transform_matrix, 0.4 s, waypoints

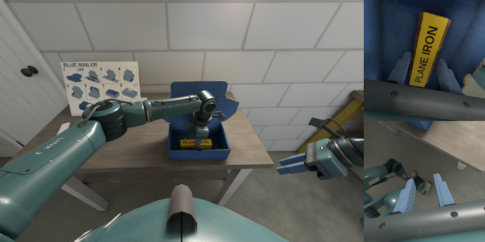R 305 -312 979, 19 49 -85, 69 -68 -24, 33. L 475 -65 890, -1 8 -100, -100 -3 1, 47. Base. Head 0 43. Camera 113 0 1349, 73 0 -68, 0 -100 0
right matrix: 0.698 0.691 0.191 0.305 0.543 -0.683 0.488 -0.312 0.468 -0.237 -0.851 0.979; gripper: 0.033
left matrix: 0.025 -1.000 -0.009 0.475 -0.997 -0.026 0.079 -0.065 -0.080 0.007 -0.997 0.890; gripper: 0.047
base: 0.000 0.000 0.000
head: -0.001 0.750

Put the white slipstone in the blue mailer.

right matrix: 0.701 0.687 0.191 0.305 0.542 -0.688 0.483 -0.311 0.463 -0.235 -0.854 0.979
left matrix: 0.185 -0.982 0.025 0.466 -0.982 -0.185 0.025 -0.001 -0.020 -0.029 -0.999 0.951; gripper: 0.072
head: 0.000 0.750
